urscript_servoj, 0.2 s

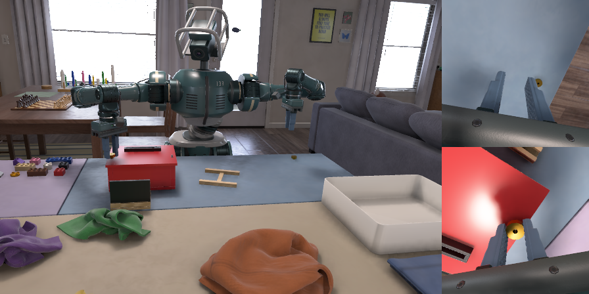R joints 86 66 -76 96 -90 101 -13, 457 -376 122, -1 0 -100, 68 -73 -1, 23. L joints 114 83 -92 129 -74 105 -41, 310 331 180, 1 0 -100, -100 -1 -1, 30. Torso joints 267. Base. Camera 1605 -227 507, -93 19 -30, 19 98 4
servoj([1.4946, 1.1573, -1.3222, 1.6792, -1.5766, 1.7582, -0.2317]) # right
rq_move(201) # right
servoj([1.9914, 1.4504, -1.6027, 2.2572, -1.2885, 1.8258, -0.7144]) # left
rq_move(186) # left
set_torso([0.267])
set_base([0.000, 0.000, 0.0000])

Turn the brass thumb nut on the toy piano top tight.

servoj([1.4829, 1.1546, -1.3068, 1.6747, -1.5816, 1.7625, 0.3063]) # right
rq_move(255) # right
set_base([0.000, 0.000, 0.0001])
